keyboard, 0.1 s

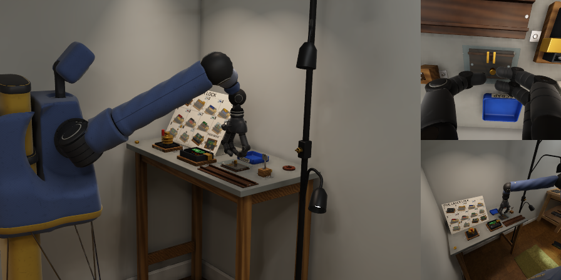R 125 745 2614, 1 100 0, -60 0 80, 16, tips 0 -20 158, 15 19 161, -15 19 160. Base. Camera 1658, 0 25 97, 100 -1 0

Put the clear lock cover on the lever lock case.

> f1 x1
